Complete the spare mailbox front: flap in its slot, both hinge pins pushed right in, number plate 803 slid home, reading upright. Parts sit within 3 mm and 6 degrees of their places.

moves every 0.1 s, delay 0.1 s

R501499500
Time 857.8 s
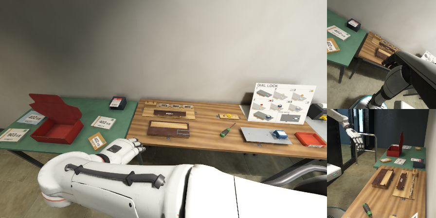C544 R456636304500600500535500594136t521485675i530648677m506649678r482650673l460647646e543534245

B499504500
B496513500
B493526499
B489540499
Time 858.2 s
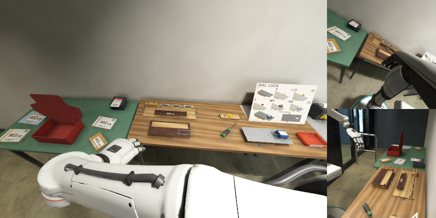C544 R456636305499600500535500594136t521485675i530648677m506649678r482650673l460647646e541534246

B487549499
B485555498
B484558498
B483559498
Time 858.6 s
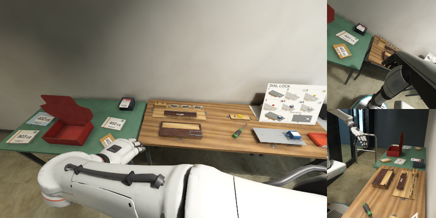C544 R456636304500600500535500594136t521485675i530648677m506649678r482650673l460647646e542534245

B484556499
B487549499
B489540499
B492529499
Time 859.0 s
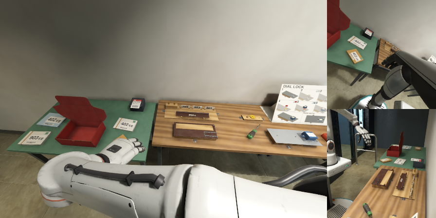C544 R457636304500600500535500594136t521485675i530648677m506649678r482650673l460647646e543534245

B496516499
hold
hold
hold
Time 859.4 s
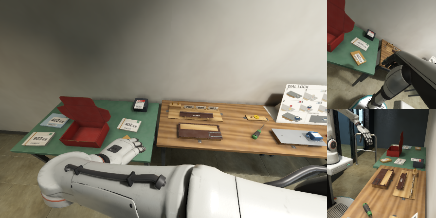C544 R457636304500600500535500594136t521484675i530648677m506649678r482650673l460647646e543534245

hold
hold
R501500500
hold
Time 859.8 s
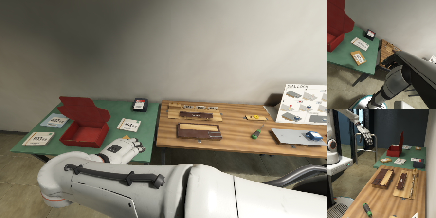C544 R456636304500600500535500594136t521484675i530648677m506649678r482650673l460647646e542534245

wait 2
Ri499500500m500493500r500499500
Ri496500500m500459494r500474501l501492504
Ri494500500m501425465r501432485l504456508
Ri493500499m503430440r503414443l509417484
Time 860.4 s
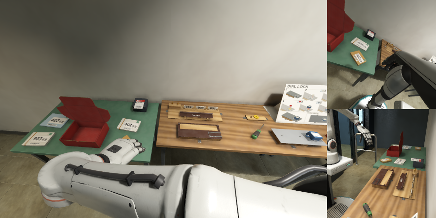C544 R456636304500600500535500594119t521485675i526648677m505601667r482614672l462630653e542534245

Rm504462440r503444429l509422443
Rm502489465r502480449l506461434
Rm500498488l501494463
Rm500499496r501500497l499504489
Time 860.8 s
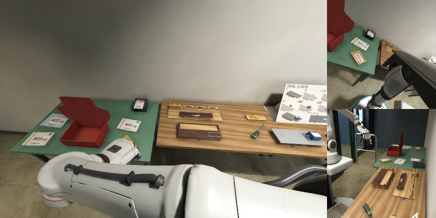C544 R456636304500600500535500594097t521484675i521643678m509562607r485556601l470554589e542534245

R502500501t500502500i500499500r500501493l500501495
R510502509500499501500t500507501i500494500
R520504520t500512501i500491500
R531507531500498502500t500515501i500492499r500500499
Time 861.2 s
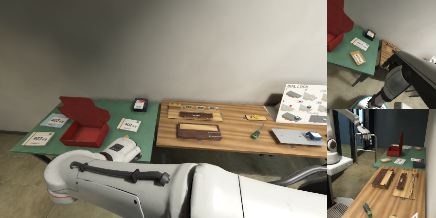C544 R460638309499600500534500594085t522492676i522635679m509562605r486557594l469555584e545534245

R537509537500497502500t500513500i500491499
R540510540500497502500t500512500i500489500
R540510541500497502500t500512500i500488500
R541511541501497502500t500512500i500488500
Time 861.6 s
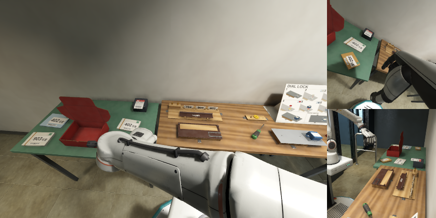C544 R476642326496600498529503596061t522509677i522622678m509562605r486557594l469555584e552534241

R541510540502498502500t500511500i500489495
R540510540502498502500t500509496i500488487
R540510540501497502500t500509490i502488480
R540510540501497502500t501510483i502490485
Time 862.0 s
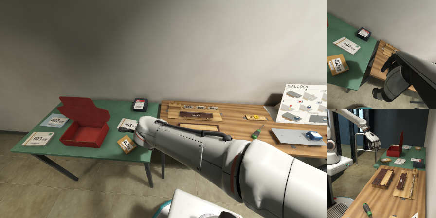C544 R492647343493600497524505597038t522523672i522604664m509562605r486557594l469555584e551534240

R540509541502498502500t500506487i501497492
R539508540502498502500t500504490i500497498
R540509540502498501500t501505494i500497500
R541509541502498501500t501504496
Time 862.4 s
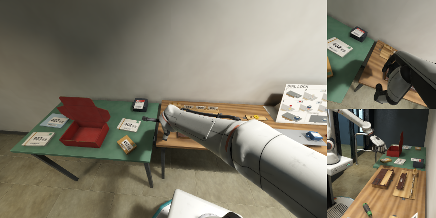C544 R509651360490599496520506598027t523532656i524598656m509562605r486557594l469555584e547534247

R540509541501498502500t501503498
R540508541501498502500t500502500
R540508541502497501500t500503500
R540508540502497501500
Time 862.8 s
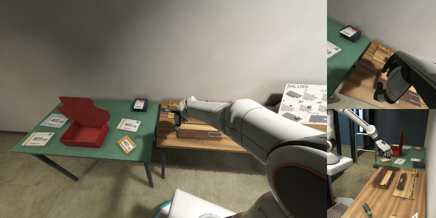C544 R525656378487599495515507599023t523535655i524597657m509562605r486557594l469555584e545536261

R540509539501498502500
R541509540501498502500
R540509540501498502500
R539509540501498501500
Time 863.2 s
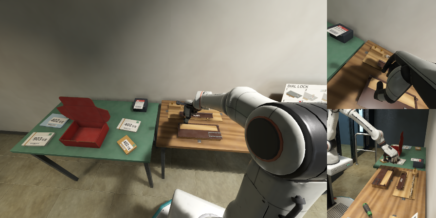C544 R541660395484598494511508599021t523537655i524597657m509562605r486557594l469555584e549541278

R538510539501498501500
R534512535502498501500
R531515532502499501500
R526517527
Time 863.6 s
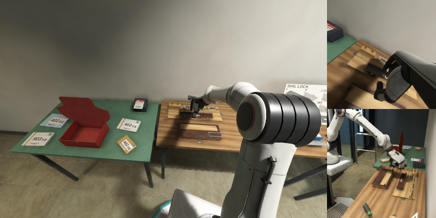C544 R556666411482598493507508599021t523537655i524597657m509562605r486557594l469555584e556550293

R523518524
R520517521
R518516519
R513512514
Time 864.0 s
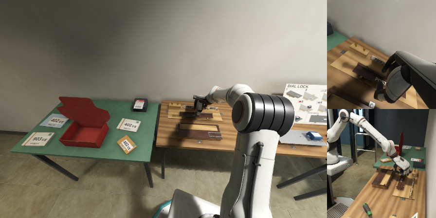C544 R565673420482598493507508599021t523537655i524597657m509562605r486557594l469555584e560558303

R510509510
R505503505
R502500501501500500500
hold
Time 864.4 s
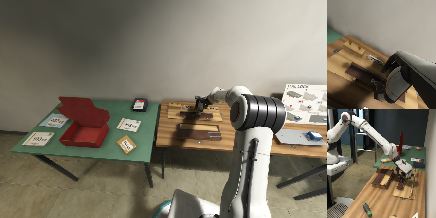C544 R567676423482598494507507599021t523537655i524597657m509562605r486557594l469555584e562561305

hold
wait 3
R500498498
hold
hold
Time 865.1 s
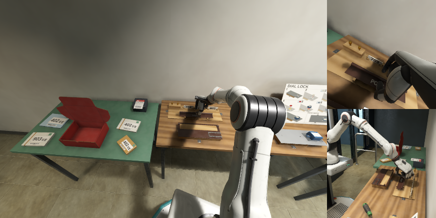C544 R567676423482598494507507599021t523537655i524597657m509562605r486557594l469555584e562561305

hold
R501505501t501504500i501495500
R501511502
R502513502i501494500
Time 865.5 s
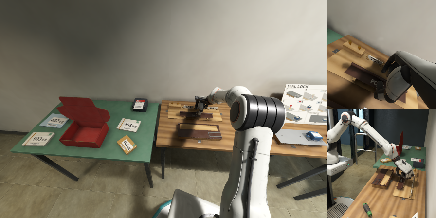C544 R567678424482598494507507599016t524540655i525593657m509562605r486557594l469555584e562562307

R502512502t500502500i500494500
R502510502501500500500t500502500i500494500
R501508501t500502500i500494500
R500506500t500503500i501494500
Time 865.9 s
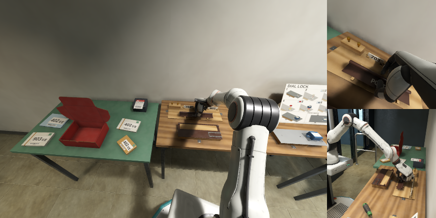C544 R568683425482598495507507600010t524543655i525586657m509562605r486557594l469555584e563565309

R500505499t500504500i501494500
Rt500504500i501494499
Rt500504500i501494499
Ri500499499
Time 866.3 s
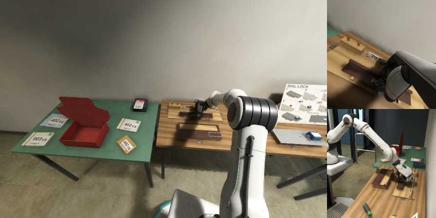C544 R568684425482598495507506600003t525547654i526581657m509562605r486557594l469555584e563565309

Rt500503501
Rt500503501
Rt500504501
Rt500504501
hold
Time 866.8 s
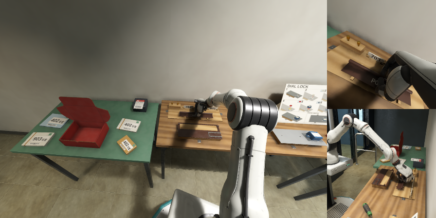C544 R568684425482598495507506600000t525552654i526581657m509562605r486557594l469555584e563565309

Rt500502499i501495498r500500499
Rt501511495i502486493m500500496r500500496l501501497
Rt502519490i504479487l501501496
Rt503521489i505478486m500500495r500500496l501501496
R500500498i505477486m500500495r500500496l501501496
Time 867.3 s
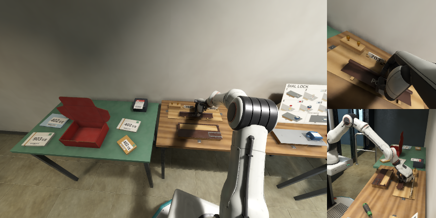C544 R568684426482598495507506600000t525554652i526580657m509562601r486557590l470556581e563565309

R500492496r500500496
R500482494t502520491m500500496r500501496l500501497
R500475488m500500496r500501496l500501497
R499476479501500500500
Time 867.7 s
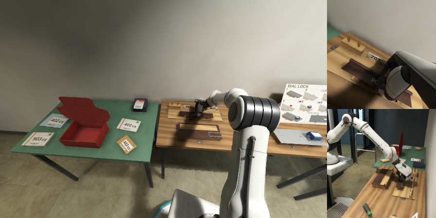C544 R568679424482598495507506600000t525554653i526580658m509562596r486557585l470557577e562561305

R499486468502500501500i505477484m500500496r500501496l500501497
R499495458502500501500
R499501455502500501500m500501497r500501497l500501498
R499500458502500501500m500502498r499502498
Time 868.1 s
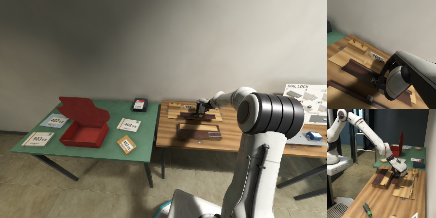C544 R567675410482598499508503600000t525554653i526580658m509562591r486558581l469559573e561551294

R499501464501500501500
R499502472500500501500
R499503479t502519490m500500499r500502499
R500502485
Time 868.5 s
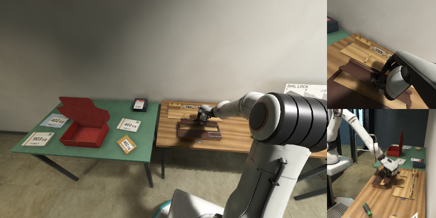C544 R567676396481598502508500600000t525554653i526580658m509564590r486560580l469559573e560546286

R500500492
hold
R500499499
hold
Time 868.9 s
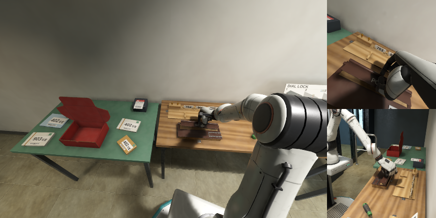C544 R567676394481598501508501600000t525554653i526580658m509564589r486561579l469559572e560545285

hold
R499501500503499496500
R498503500505498491500
R498505498503498493500
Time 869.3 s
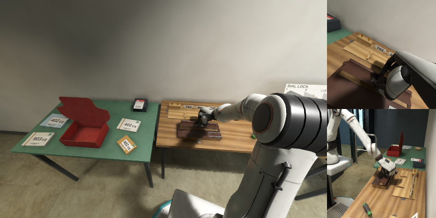C544 R567677394485599503507498600000t525554653i526580658m509564589r486561579l469559572e559545285

R499504498
R499502499
R497500499
R497501499501500502500t502519491i505476483
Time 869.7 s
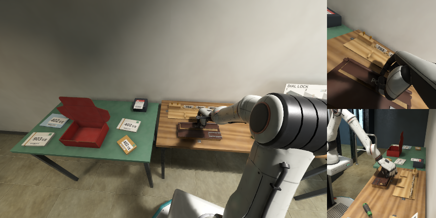C544 R566679394489599504506496600000t525554653i526580658m509564589r486561579l469559572e558545286

R499503499501500503500
R501503499500500504500
R501501499500500503500
R501501499
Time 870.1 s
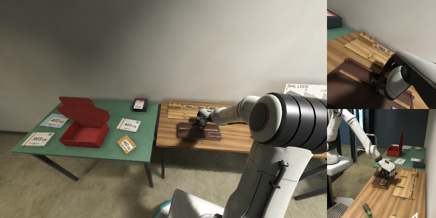C544 R566680394484599505506496600000t525554653i526580658m509564589r486561579l469559572e560546287

hold
hold
Rt501514494i504481488
R500500498t500505498i501493496
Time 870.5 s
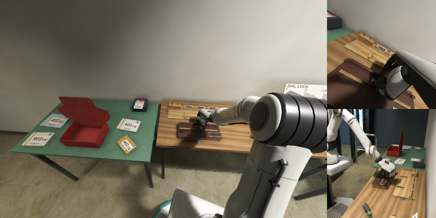C544 R566680394484599505506496600000t525554653i526580658m509564589r486561579l469559572e560546287

R500500497499500500500t500499500i500501500
R500500497498500500500t500499500
R500500495t500498500i500502500
R499500492t500498500i500502500
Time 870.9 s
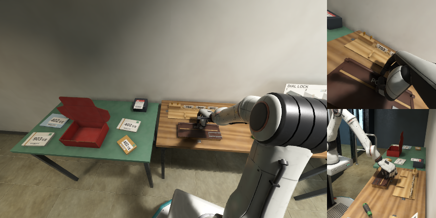C544 R566681393484599503506498600000t525552653i526582658m509564589r486561579l469559572e560546287

R499499491t500494500i499507499m500499503r500499502l500499502
R500499492t500492501i499509499m500499508l500500504
R500499494t499494501i499506499m500497510r500497508l500498504
R500499496i499502500m500499510r500498505l501497508
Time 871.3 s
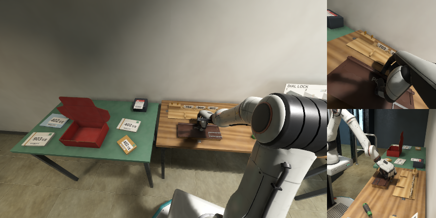C544 R565681390484599503506498600010t525545654i525591657m509562596r486559583l468558576e559545285

Ri500499500m500500508r500496506l501498506
Rr500497505l500501504
Rm500501503l501500503
Rr500500503
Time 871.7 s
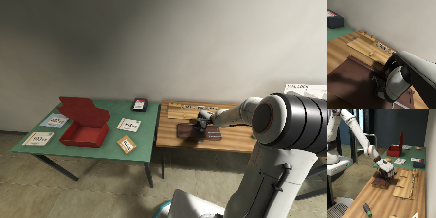C544 R565681390484599503506498600011t524544654i525590657m509562604r486555591l469557583e559545285

R500498499t500497500i500502499r500501502
R499490503t500495500i499505499
R498481508i499504500r500501502
R494477513499497500500r500501501l500500501
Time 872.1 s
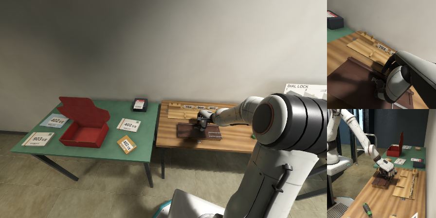C544 R565677392484599503506498600017t524540654i524594656m509562605r486556593l470556584e559544284

R490479515497494499500
R486482518496491497500
R485486519494488496500
R483489521493487495500
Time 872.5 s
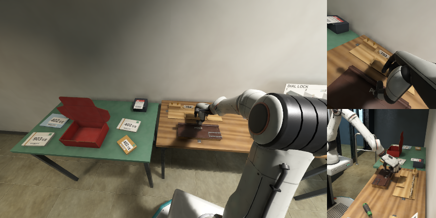C544 R559669399488599495493504600019t524539654i524595657m509562605r486557594l470556585e557546287

R481489524492487493500
R478489526491486491500
R476489528491487487500
R474490530492488484500
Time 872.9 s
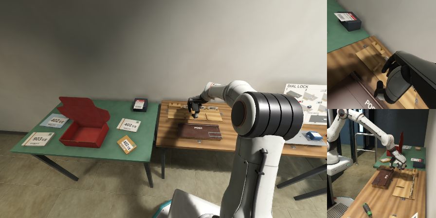C544 R551665410504598480475520595019t524539654i524595657m509562605r486557594l470556585e553553298

R470491532494489480500
R467494534498491475500
R466496535503492472500
R467498533508494472500
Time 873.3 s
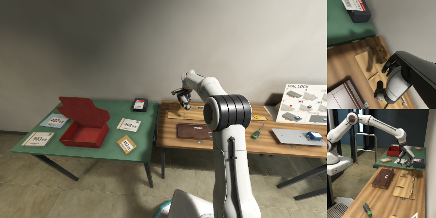C544 R539662424539589478473534590019t524539654i524595657m509562605r486557594l470556585e540566311

R470501529513495473500
R471503527518495475500
R474505524521494479500
R478506520521494483500
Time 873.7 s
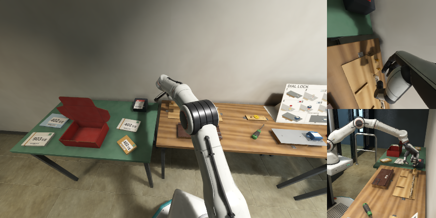C544 R529663438569572499479521595019t524539654i524595657m509562605r486557594l470556585e525574314

R482507517520494487500
R486509515516494490500
R490510513512495493500
R495509511507496496500
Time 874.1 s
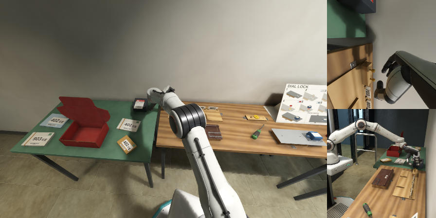C544 R522665447578559520475501597019t524539654i524595657m509562605r486557594l470556585e519580315

R500506507
R502503502
hold
hold
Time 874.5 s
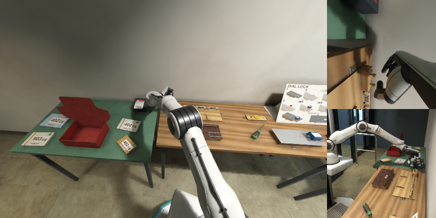C544 R522667449579558522473500596019t524539654i524595657m509562605r486557594l470556585e518582316

hold
hold
R502499499
hold
hold
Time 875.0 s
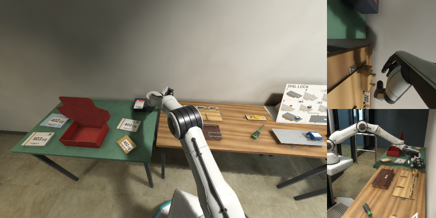C544 R522667449579558522473500596019t524539654i524595657m509562605r486557594l470556585e519582316

hold
R501505498501500500500t500506500i500495500
R501512498
R500514498i501495500
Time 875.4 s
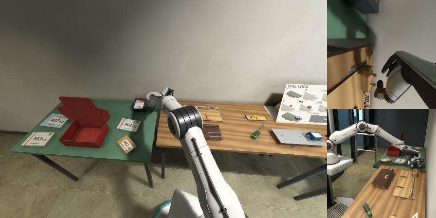C544 R522670449579558523473499596012t524543654i524591657m509562605r486557594l470556585e518583317

R500511499i501495500
R500508499i501495500
R501506498t500501500i500495500
R501502498t500503500i500495500
